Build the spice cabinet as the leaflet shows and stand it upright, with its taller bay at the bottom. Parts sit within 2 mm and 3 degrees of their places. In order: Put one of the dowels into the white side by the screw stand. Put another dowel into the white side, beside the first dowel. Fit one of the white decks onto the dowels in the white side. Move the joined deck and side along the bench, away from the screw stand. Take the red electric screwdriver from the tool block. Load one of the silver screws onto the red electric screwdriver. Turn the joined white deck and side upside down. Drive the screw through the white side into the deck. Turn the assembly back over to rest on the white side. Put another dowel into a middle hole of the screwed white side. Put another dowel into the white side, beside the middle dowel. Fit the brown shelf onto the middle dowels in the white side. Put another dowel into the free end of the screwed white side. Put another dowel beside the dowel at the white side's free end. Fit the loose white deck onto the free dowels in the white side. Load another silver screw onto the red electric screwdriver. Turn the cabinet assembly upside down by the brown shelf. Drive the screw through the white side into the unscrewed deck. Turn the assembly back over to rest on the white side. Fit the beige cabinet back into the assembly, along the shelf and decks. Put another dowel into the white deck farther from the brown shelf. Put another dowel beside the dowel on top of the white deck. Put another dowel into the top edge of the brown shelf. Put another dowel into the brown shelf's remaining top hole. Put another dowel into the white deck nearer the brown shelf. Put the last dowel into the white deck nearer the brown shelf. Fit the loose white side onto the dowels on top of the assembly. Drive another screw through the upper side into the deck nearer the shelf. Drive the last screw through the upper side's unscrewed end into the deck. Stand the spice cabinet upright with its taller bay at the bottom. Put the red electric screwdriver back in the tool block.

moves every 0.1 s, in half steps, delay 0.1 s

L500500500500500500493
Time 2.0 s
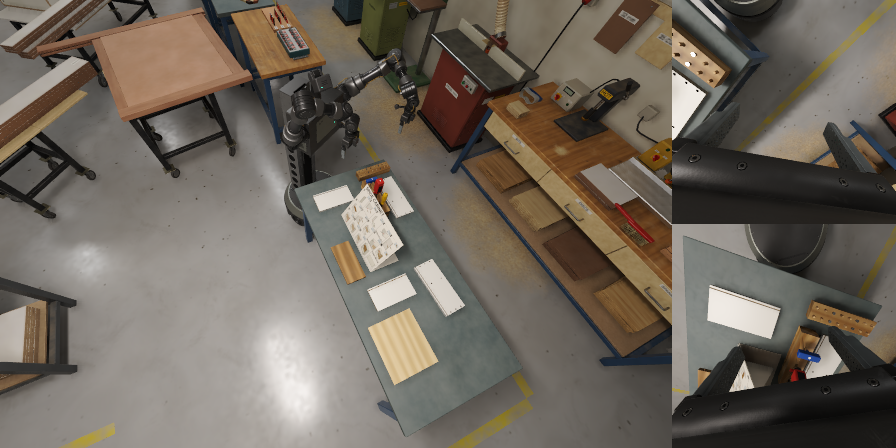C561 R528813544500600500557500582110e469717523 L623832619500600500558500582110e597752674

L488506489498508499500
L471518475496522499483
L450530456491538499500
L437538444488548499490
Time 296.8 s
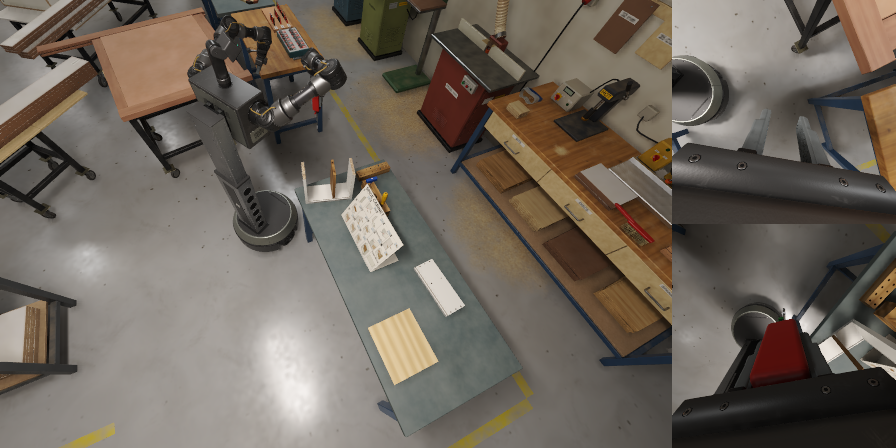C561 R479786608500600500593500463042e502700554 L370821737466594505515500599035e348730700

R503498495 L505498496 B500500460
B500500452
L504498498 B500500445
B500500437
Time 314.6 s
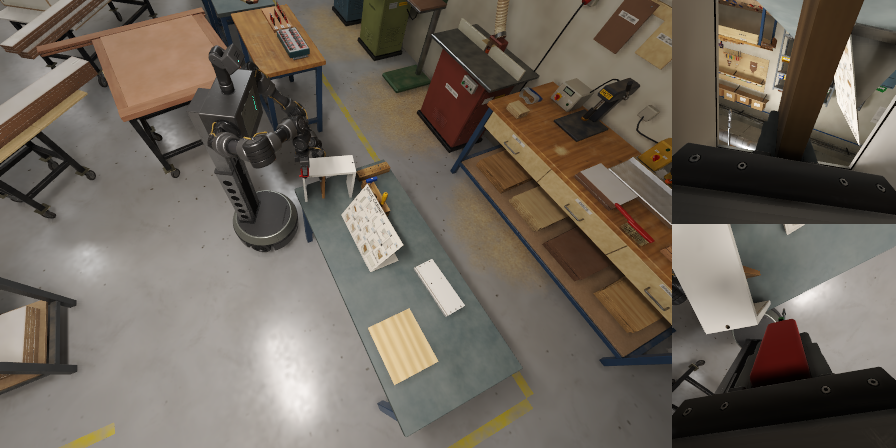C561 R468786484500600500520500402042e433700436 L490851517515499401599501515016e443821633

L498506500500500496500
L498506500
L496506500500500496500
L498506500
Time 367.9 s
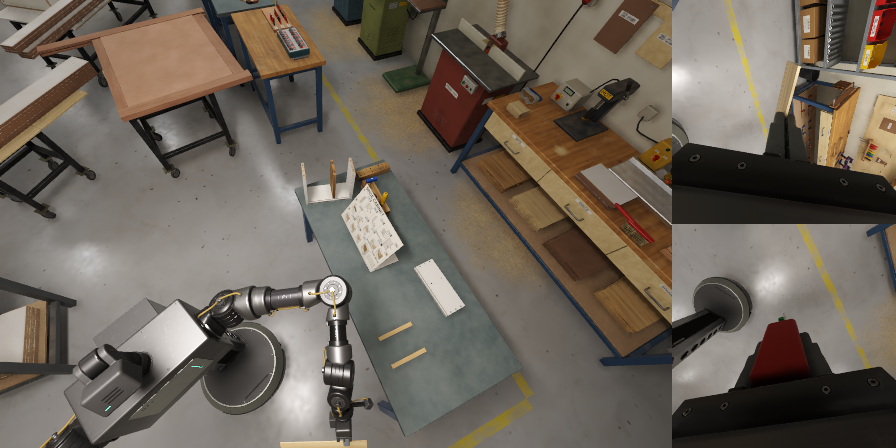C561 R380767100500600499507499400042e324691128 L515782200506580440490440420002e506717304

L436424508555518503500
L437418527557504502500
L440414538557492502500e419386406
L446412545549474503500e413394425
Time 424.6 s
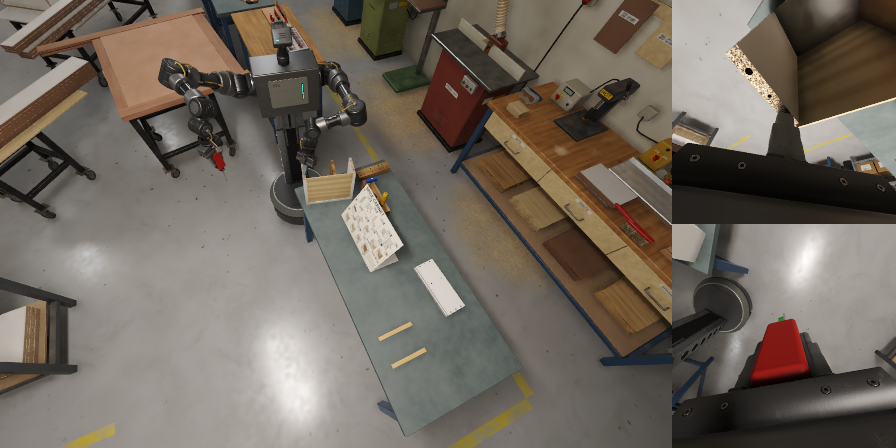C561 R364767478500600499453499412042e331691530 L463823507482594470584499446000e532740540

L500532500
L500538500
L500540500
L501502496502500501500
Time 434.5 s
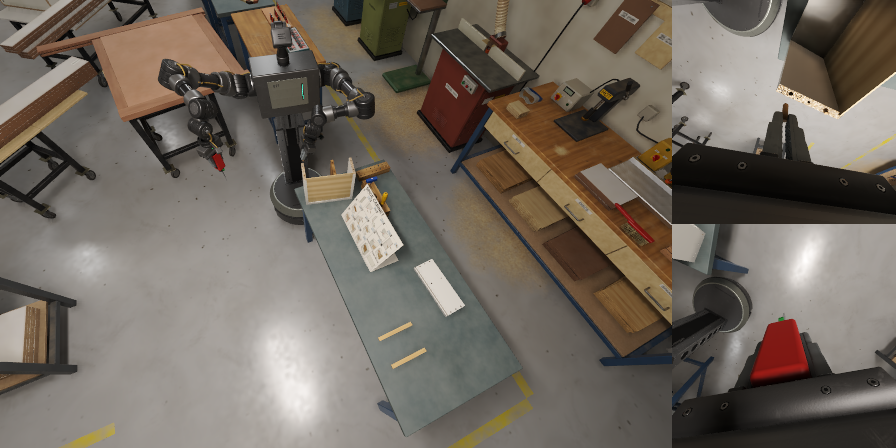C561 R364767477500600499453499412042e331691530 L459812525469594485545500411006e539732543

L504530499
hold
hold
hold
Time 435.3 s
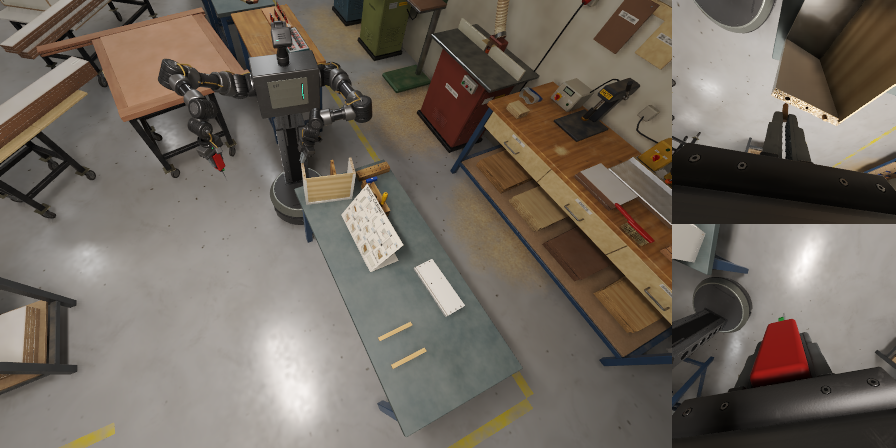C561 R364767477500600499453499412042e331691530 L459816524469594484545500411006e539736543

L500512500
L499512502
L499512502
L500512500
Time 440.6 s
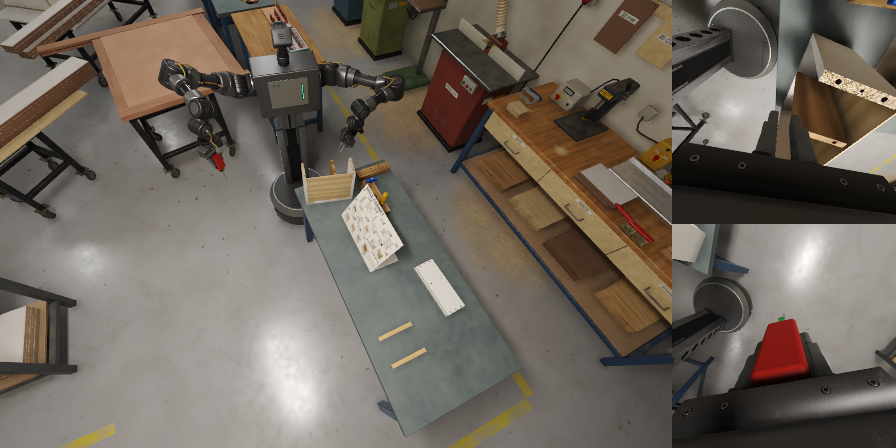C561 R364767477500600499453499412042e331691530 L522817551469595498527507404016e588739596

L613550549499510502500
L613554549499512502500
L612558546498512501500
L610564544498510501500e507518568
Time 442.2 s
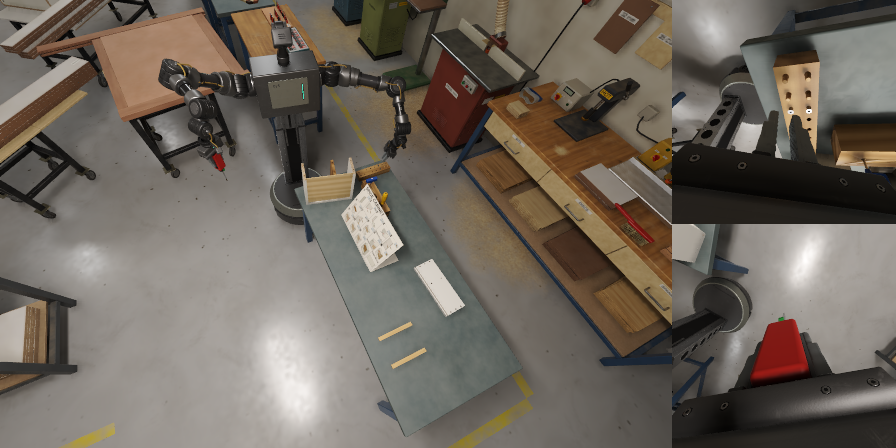C561 R364767477500600499453499412042e331691530 L592868579467594500504501400016e593759621

hold
L500500500
L501508498
L497522495
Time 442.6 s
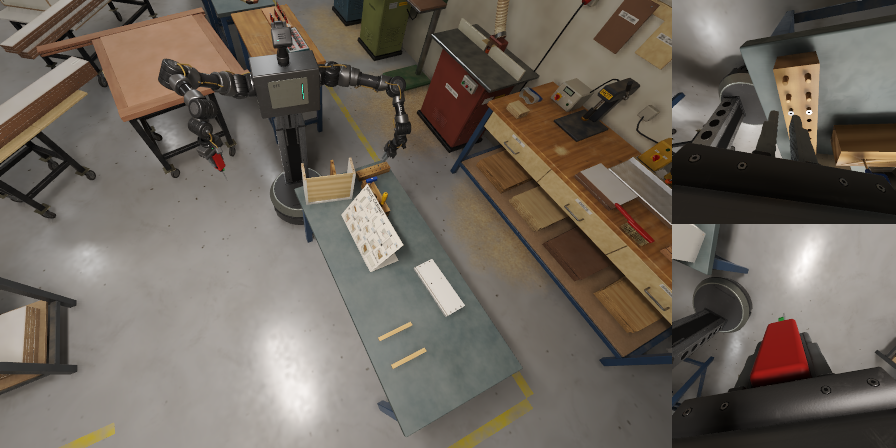C561 R364767477500600499453499412042e331691530 L592868579467594499504501400016e593759621

L495534495e497514474
L495538497
L497534497
L498530499
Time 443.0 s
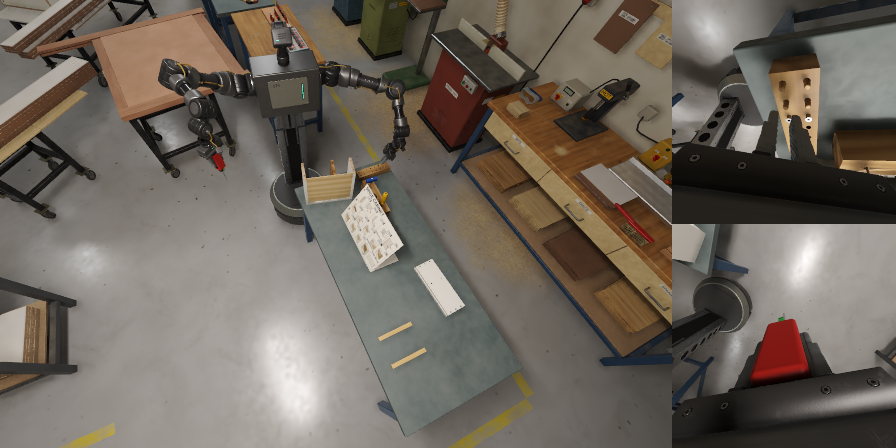C561 R364767477500600499453499412042e331691530 L591874578466594499504501400016e592762616

L500522500
L502512501
L500504500
hold
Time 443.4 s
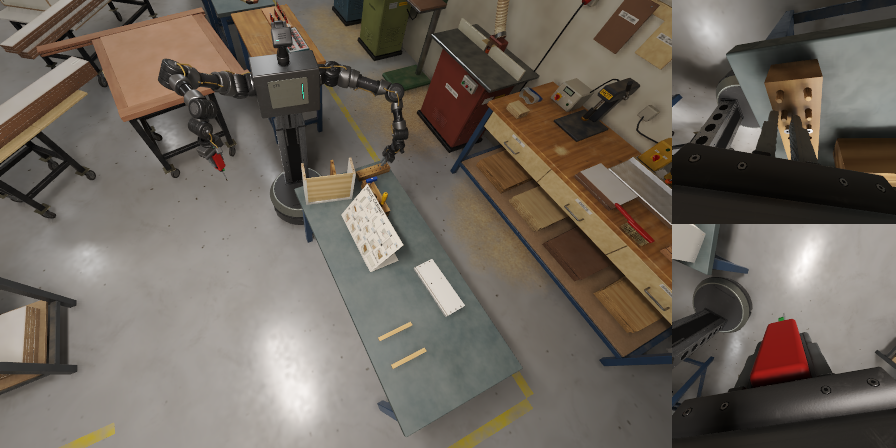C561 R364767477500600499453499412042e331691530 L591878578467594499504501400016e592764615

L500498500500500500484
hold
L500500500
hold
hold
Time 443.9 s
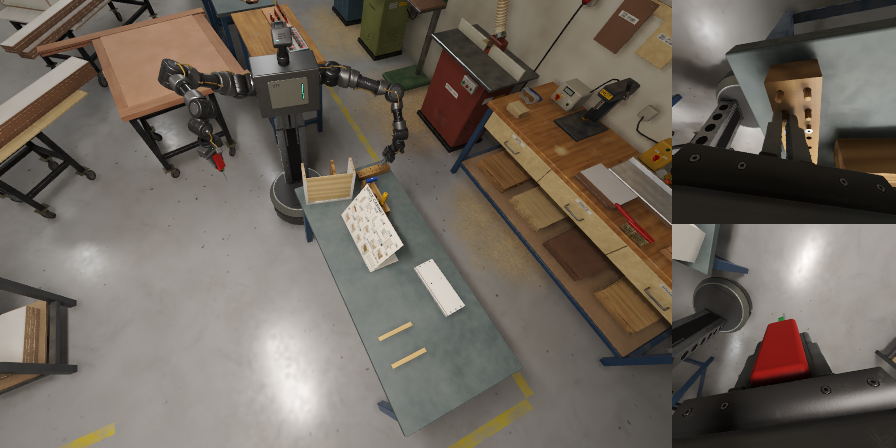C561 R364767477500600499453499412042e331691530 L591878578467594499504501400006e592764615

hold
L500474500
L498448499
L488426493500498500500
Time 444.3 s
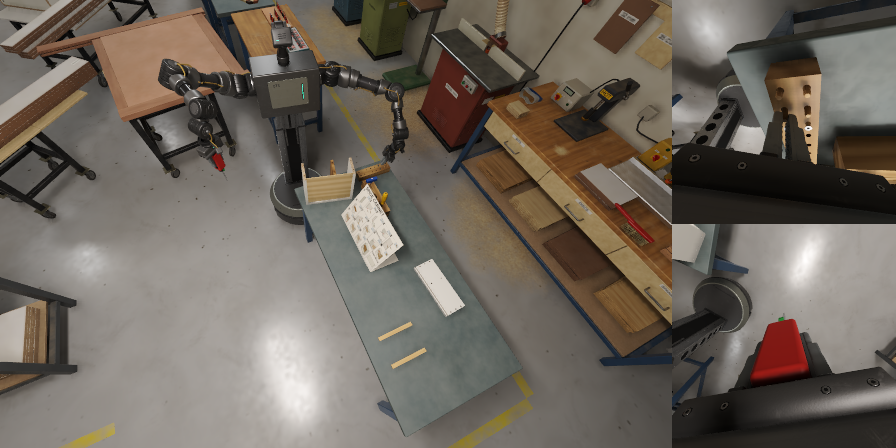C561 R364767477500600499453499412042e331691530 L591873578467594499504500400006e593761617

L473420485501496502500
L458408470501494502500
L445396458501492504500
L438390454499490504500
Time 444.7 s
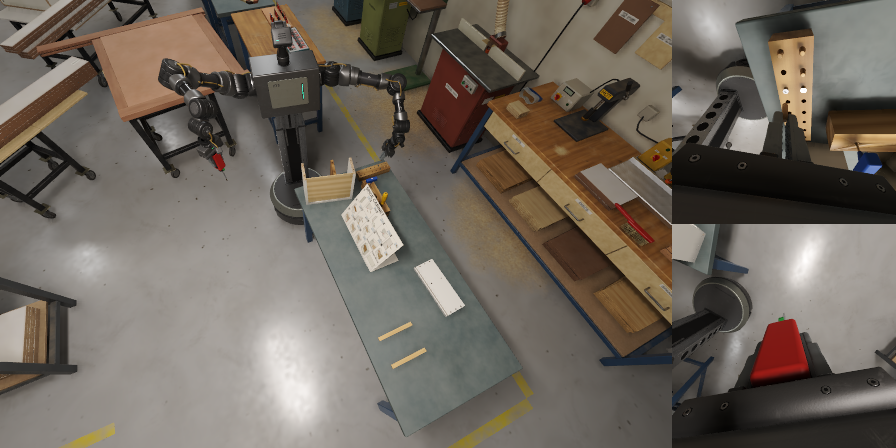C561 R364767477500600499453499412042e331691530 L583855572466594498508501400006e594754623

L434392453501490504500
L430396450501490504500e502466494
L426400445501488504500
L420408442501488504500
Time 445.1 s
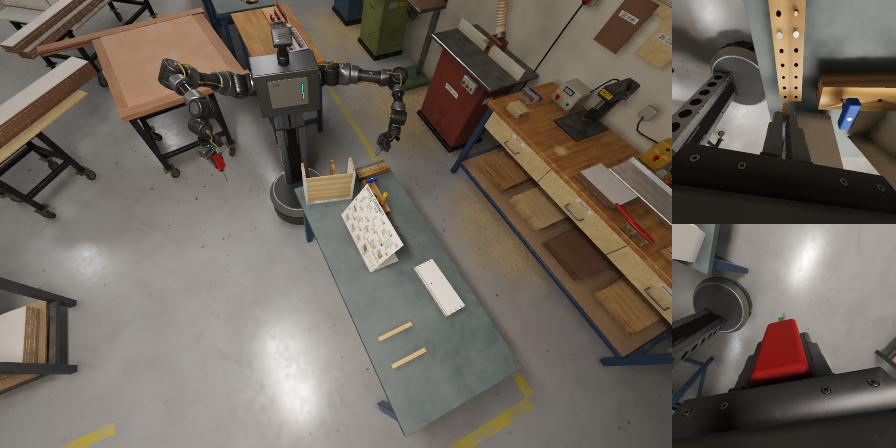C561 R364767477500600499453499412042e331691530 L570835563464593495516501401006e594747623

L415414438501488504500
L412420435501488502500
L410424435501488502500
L408428432501488502500e486464428
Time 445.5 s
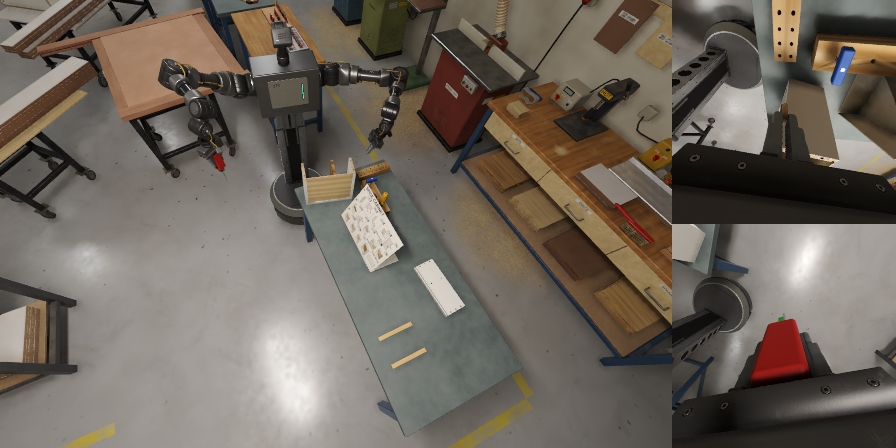C561 R364767477500600499453499412042e331691530 L553818550464593493524502403006e593742614

L405434429500488500500e477462415
L402440426500486500500e474462412
L400450426501486498500
L396464423501486498500
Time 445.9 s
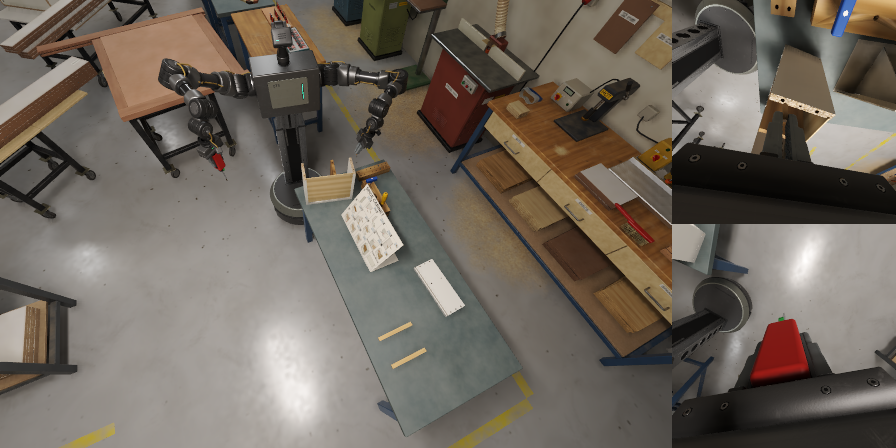C561 R364767477500600499453499412042e331691530 L531805534466593490534502406006e588735596

L394482422499486498500
L396506423499484498500
L404524427499484498500e436502398
L422538442499488498500
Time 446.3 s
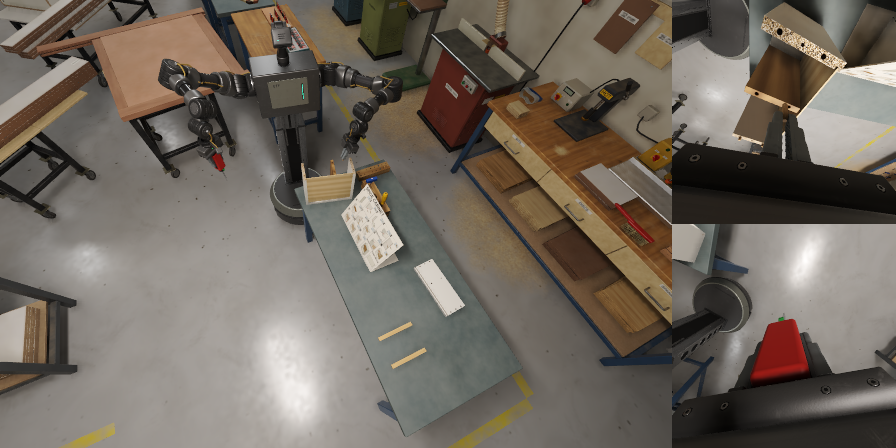C561 R364767477500600499453499412042e331691530 L513806520468594487542502409006e576733575

L446542461497492497500
L474546481
L493544494
L501530502
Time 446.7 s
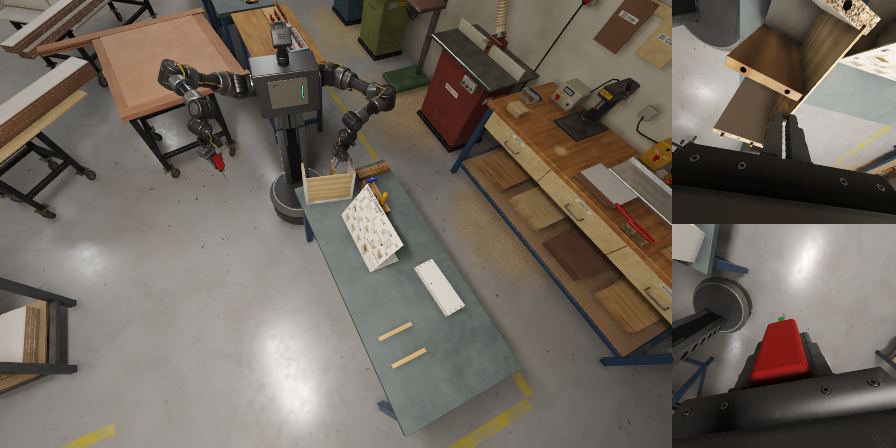C561 R364767477500600499453499412042e331691530 L506816515470594485546500411006e571738566

hold
hold
hold
L500500500
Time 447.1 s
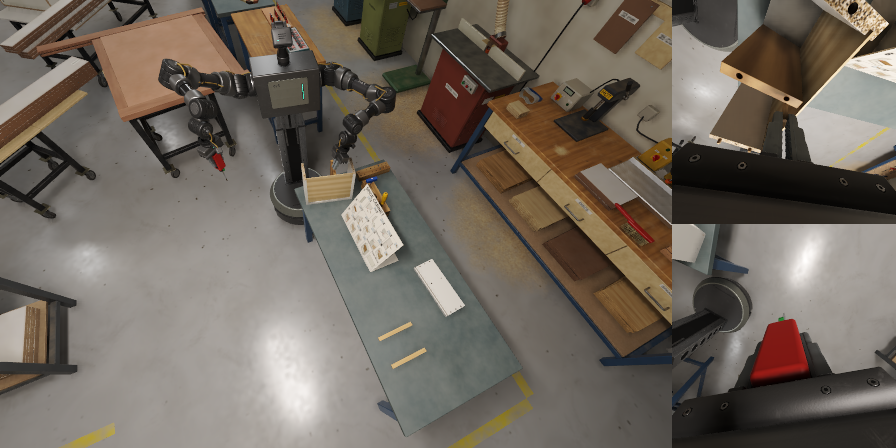C561 R364767477500600499453499412042e331691530 L506816515470594485545500411006e571739566

L502504501
L504508501
L502510501
L502512501
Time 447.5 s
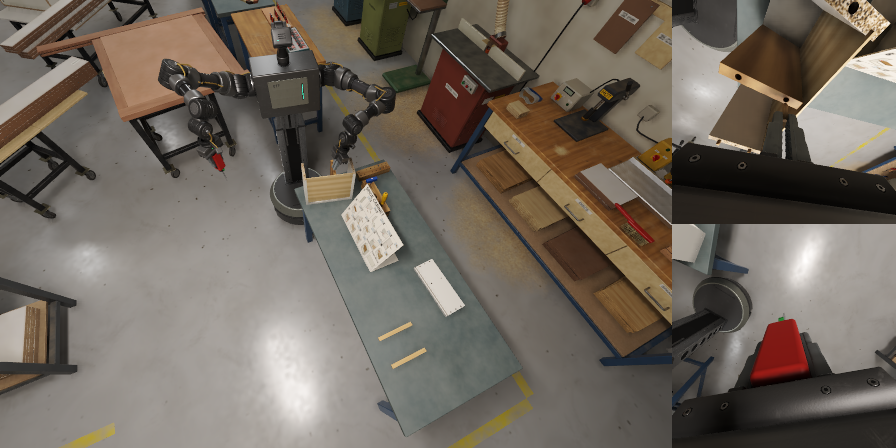C561 R364767477500600499453499412042e331691530 L506818515470594485545500411006e571740566

L499512502
L499512502
L499512502
L500512500
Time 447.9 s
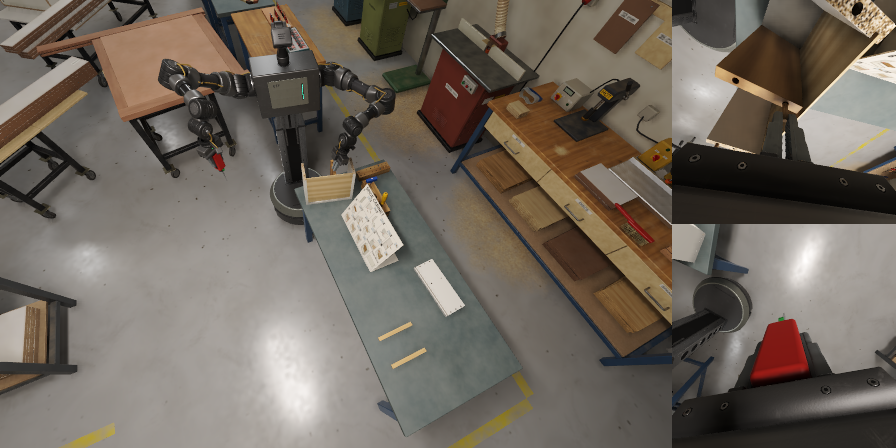C561 R364767477500600499453499412042e331691530 L506820515470594485545500411006e571742566

L502510501
hold
hold
L501500498
hold
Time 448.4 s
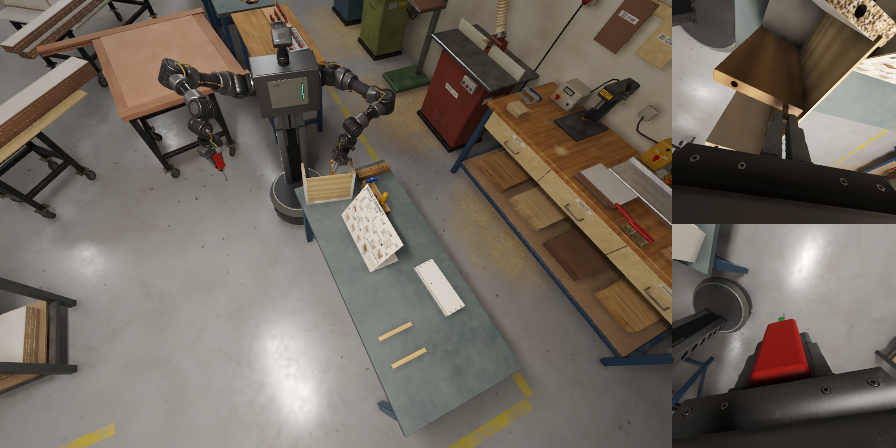C561 R364767477500600499453499412042e331691530 L506821515470594485545500411006e571742566

hold
hold
hold
hold
hold
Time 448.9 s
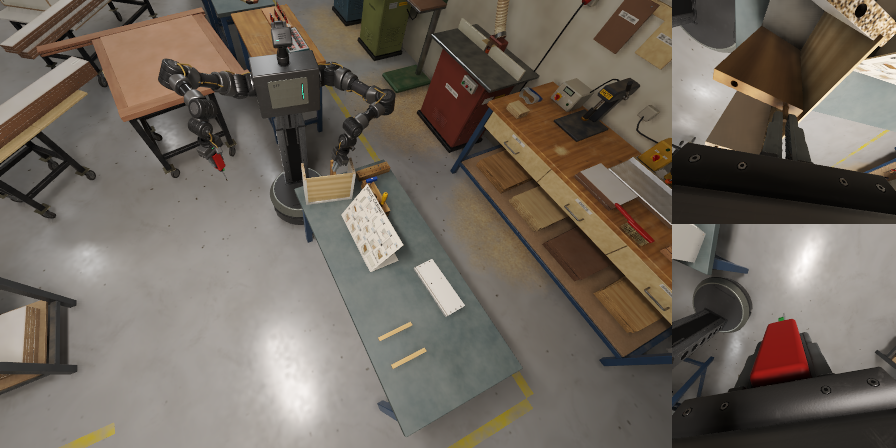C561 R364767477500600499453499412042e331691530 L506821515470594485545500411006e571742566

hold
L500504500
L500508500
L500514500
L500518500
L502518501
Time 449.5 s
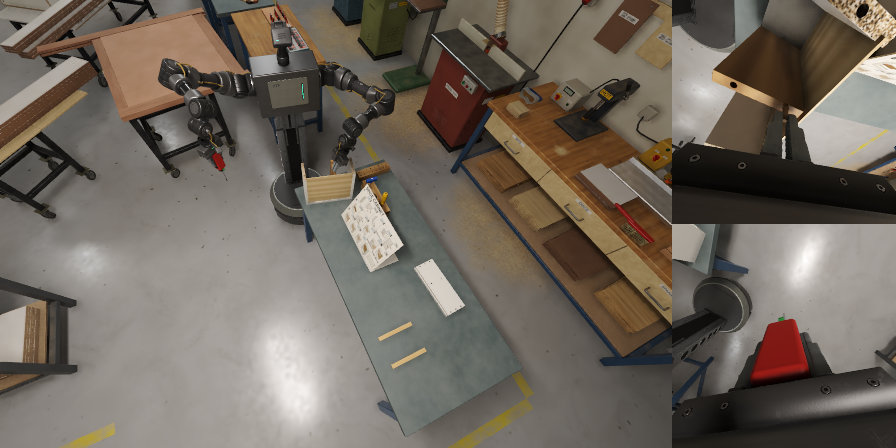C561 R364767477500600499453499412042e331691530 L506822515470594484545500411006e571743566

L502520501
L500522500
L500524500
L502524501
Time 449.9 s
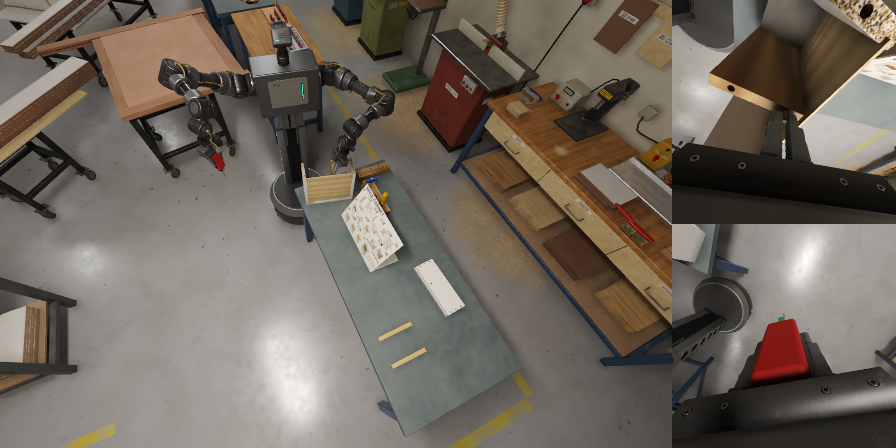C561 R364767477500600499453499412042e331691530 L506824515470594484545499411006e571744566

L502526501
L502528501
L502502499500500500500
L502502499502500501500
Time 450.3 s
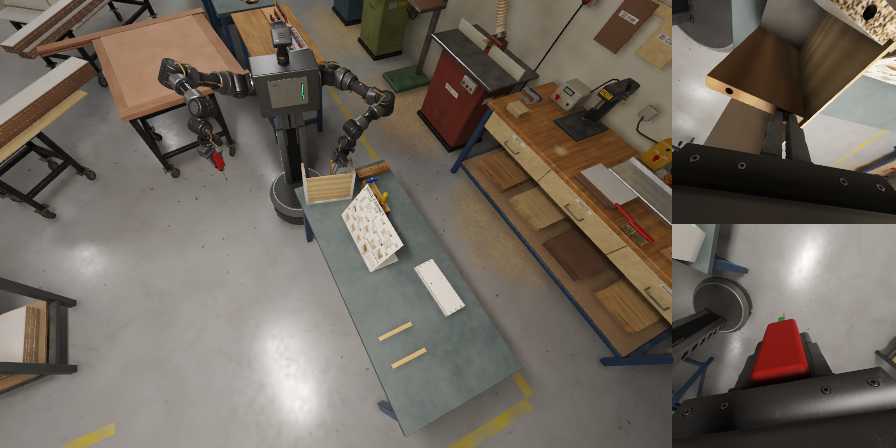C561 R364767478500600499453499412042e331691530 L506825515470594484545499411006e571745566

L501502498
hold
hold
hold
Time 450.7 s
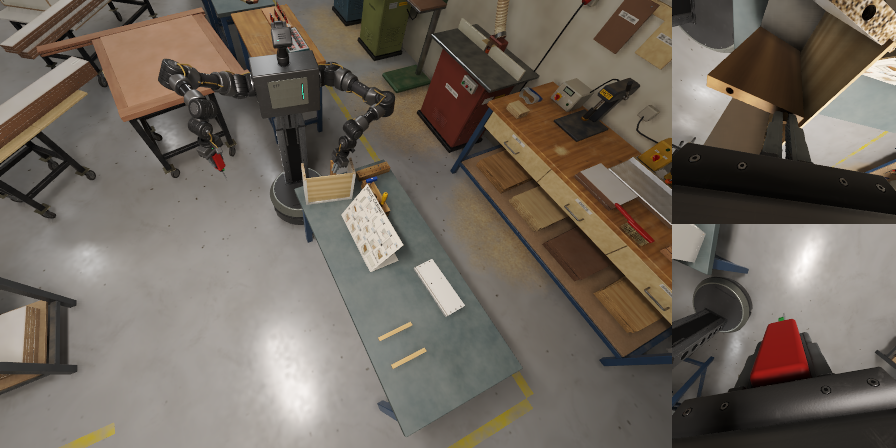C561 R364767477500600499453499412042e331691530 L506824515470594485545500411006e571745566

hold
hold
L500502500500500500510
L502502501500500500508
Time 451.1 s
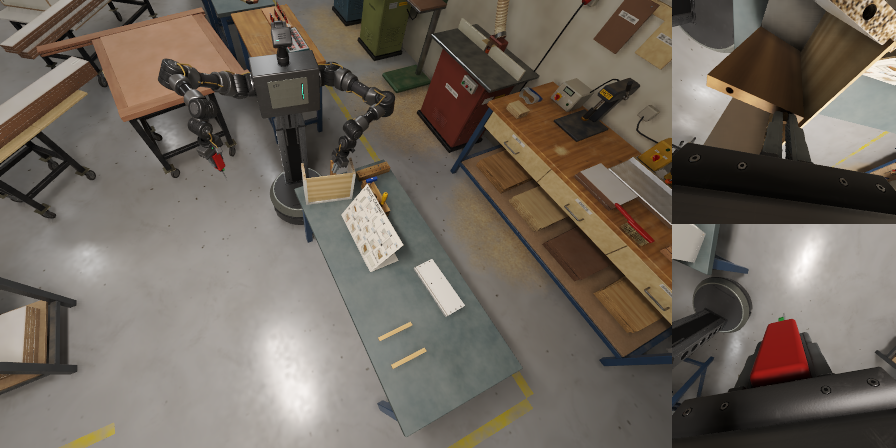C561 R364767477500600499453499412042e331691530 L506824515470594485545500411006e571745566

hold
hold
L500500500
L500486500
L500474500
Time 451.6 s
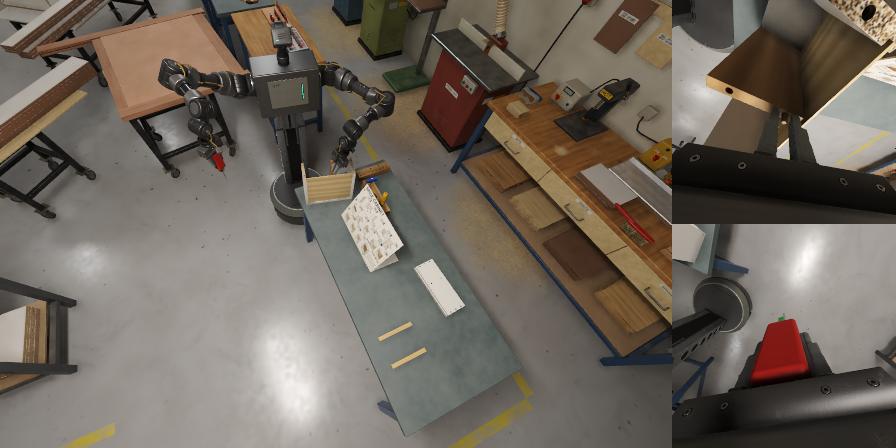C561 R364767477500600499453499412042e331691530 L506824515470594485545500411014e571745566

L504476501
L505488503
L505498503
hold
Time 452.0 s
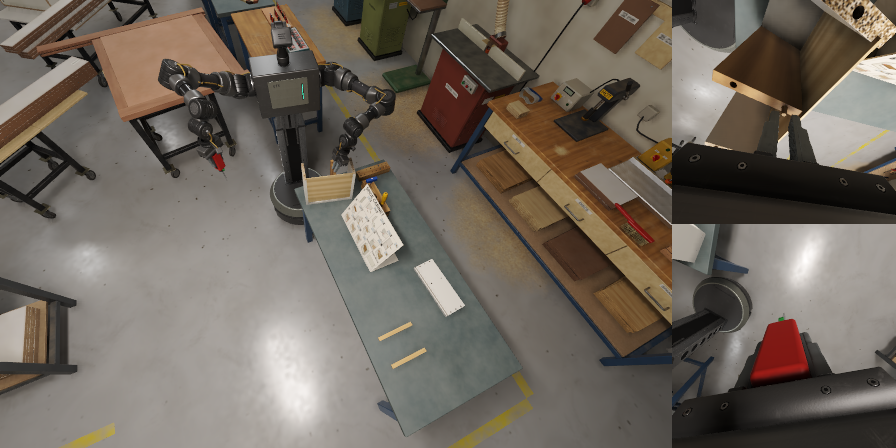C561 R364767477500600499453499412042e331691530 L507821515470594485545500411014e572743567

hold
L500500500500500500486
hold
hold
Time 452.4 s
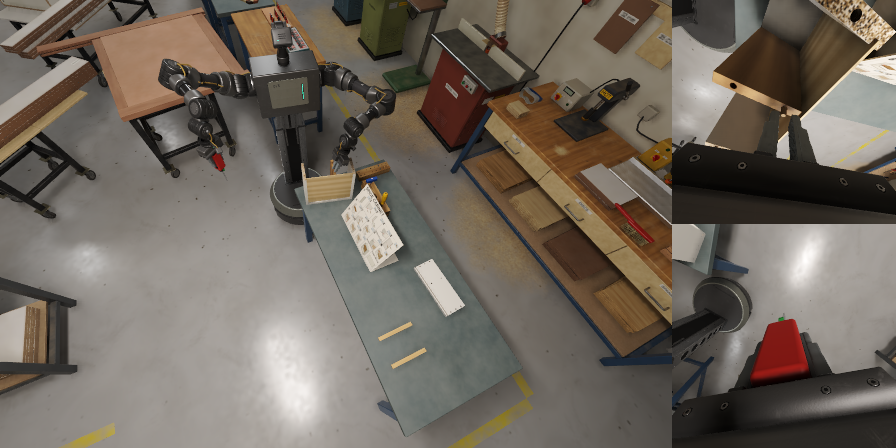C561 R364767477500600499453499412042e331691530 L507821515470594485545500411010e572743567

hold
hold
hold
L499502502
L499506502
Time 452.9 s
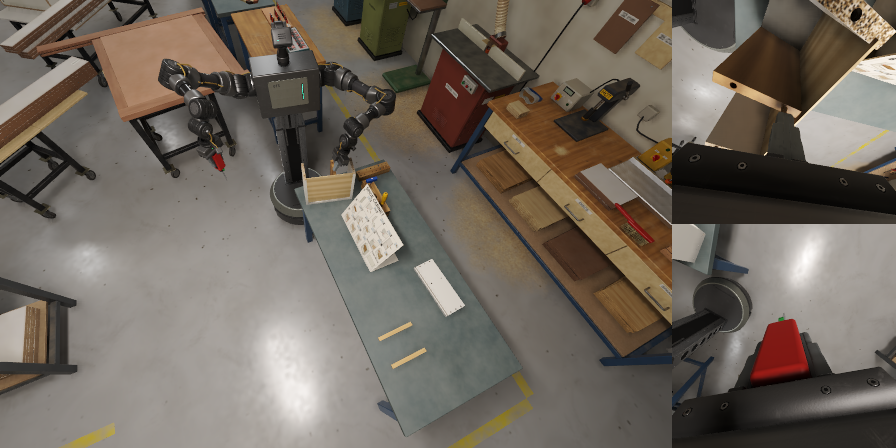C561 R364767477500600499453499412042e331691530 L507821515470594485545500411000e571743567

L501510502
L502512501
L502514501
L502518501
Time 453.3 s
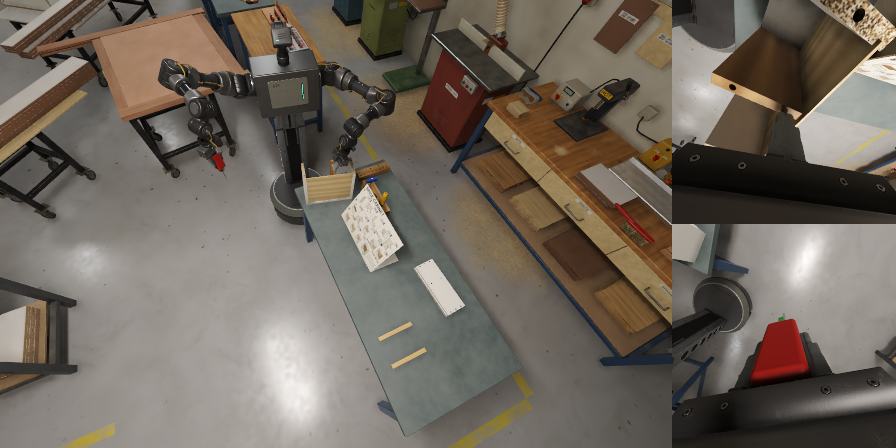C561 R364767477500600499453499412042e331691530 L507822515469594484545500411000e572744567

L502524501
L502528501
L502530501
L502530501
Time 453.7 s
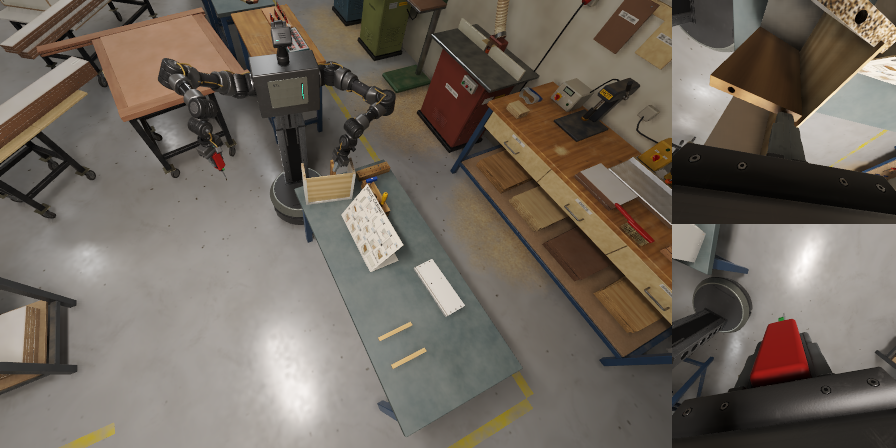C561 R364767478500600499453499412042e331691530 L507823515469594484545500411000e572745567

L500534500
L500538500
L502542501
L503504495502500501500
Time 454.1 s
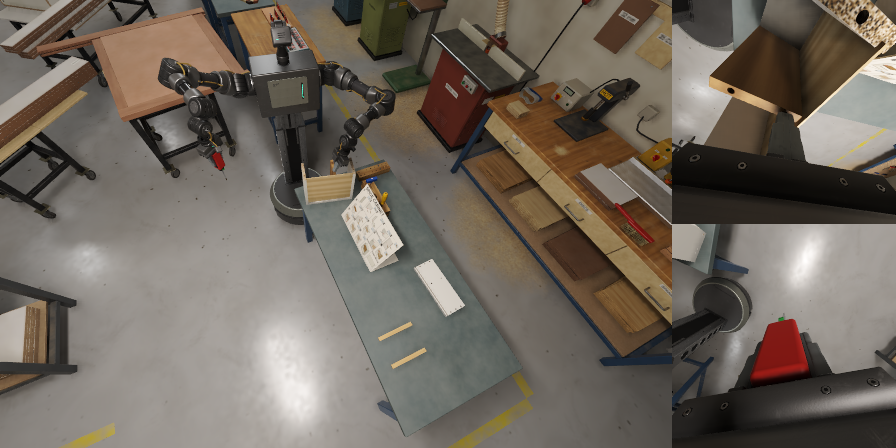C561 R363767478500600499453499412042e331691530 L507823515469593483545499411000e572745567

L503504497502500499500
L499504496
hold
hold
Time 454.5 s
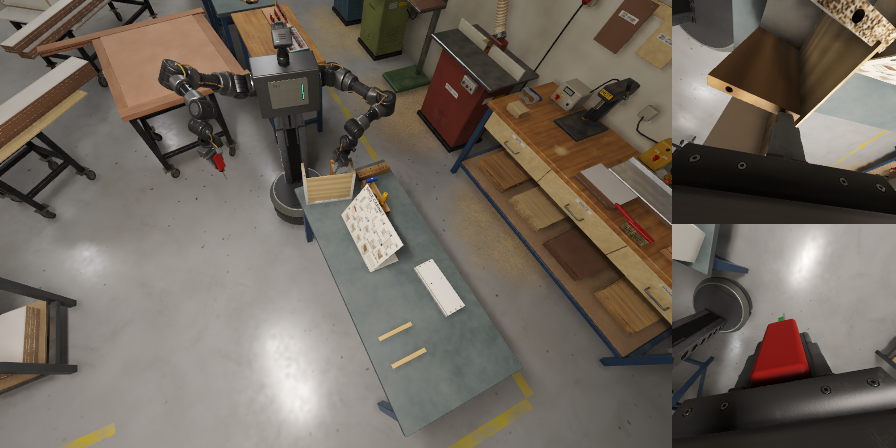C561 R364767477500600499453499412042e331691530 L507823515469594484545500411000e572745567

hold
L508482510502502499500
L522462520502504499510
L552454539500506500507
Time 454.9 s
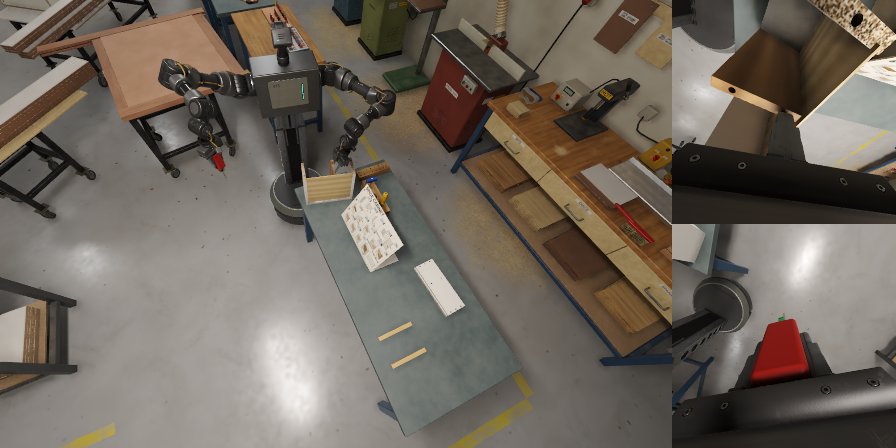C561 R364767477500600499453499412042e331691530 L509820516470594485544500410000e573743569

L579468562500510500509
L600476576500512500500
L605478580502514501507e557486604
L606482578502514501500e548484606
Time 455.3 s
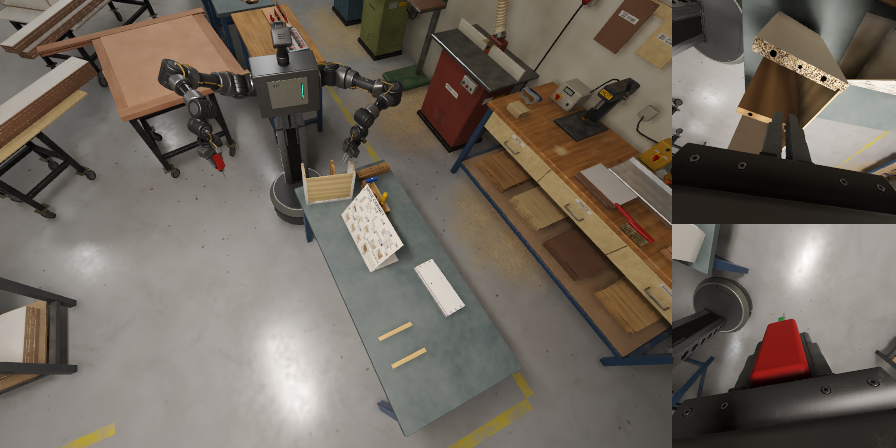C561 R364767477500600499453499412042e331691530 L529813531468594488536500407011e584740587

L604490575502516501500
L604504577500514500500
L602516577500514500505
L600534576500514500500
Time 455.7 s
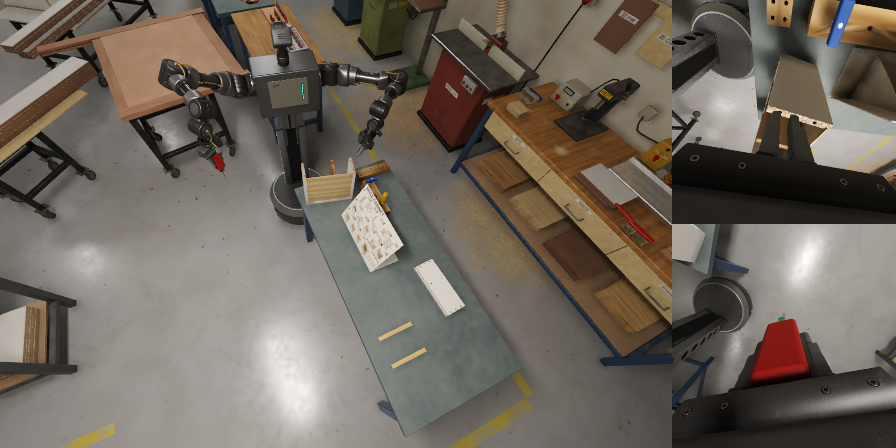C561 R364767477500600499453499412042e331691530 L547814544467594490528500404016e592740608

L597550571502514501500
L592568568502512499500
L583578561501510498500
L576588557501510498500
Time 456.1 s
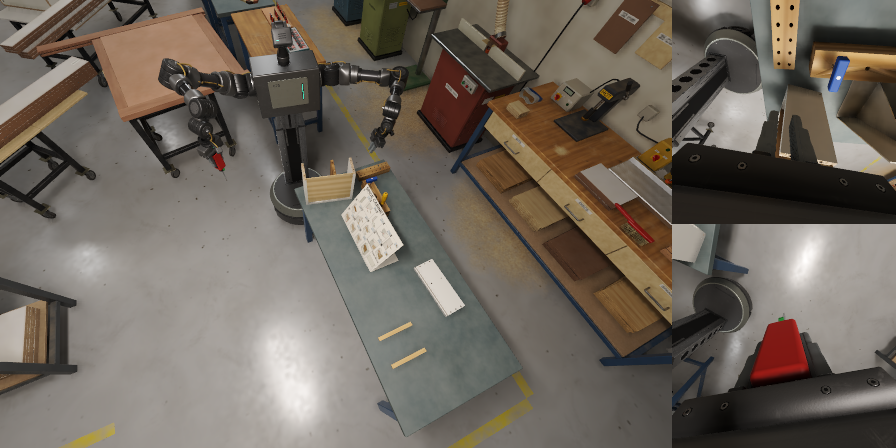C561 R364767477500600499453499412042e331691530 L567828559466594494519501402016e594746621

L572592554500510500503
L572594554500510500500e499522518
L574596557501510498500e500516508
L574596555501510498500e499520498
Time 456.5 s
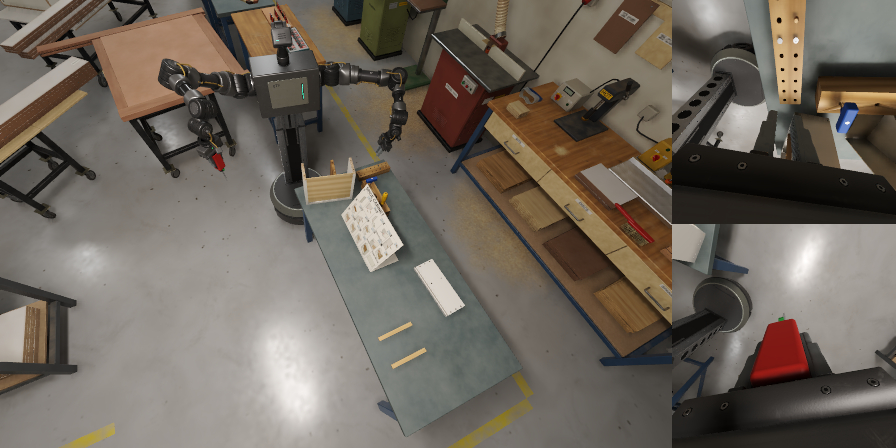C561 R364767477500600499453499412042e331691530 L581847570466594497512501401019e594750625

L570594554499510498500
L567588551499508498500
L562580548501508498500
L550564536500506500500
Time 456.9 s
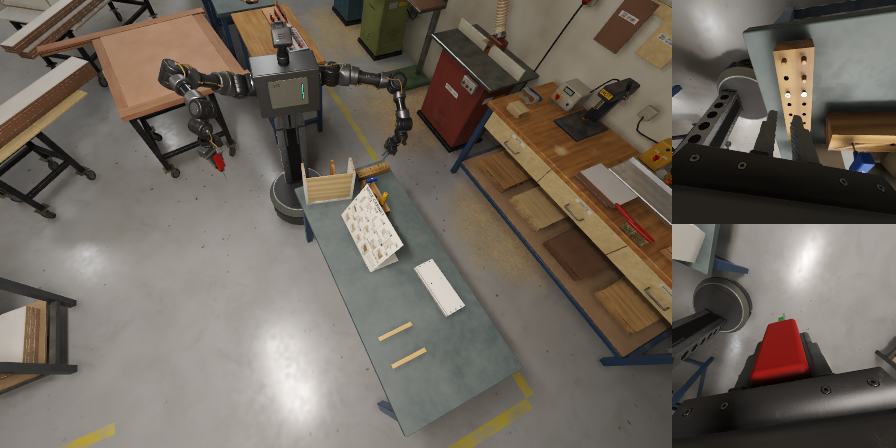C561 R364767477500600499453499412042e331691530 L593862579466594499507501400019e594756623

L535544526500506500500
L517524513
hold
hold
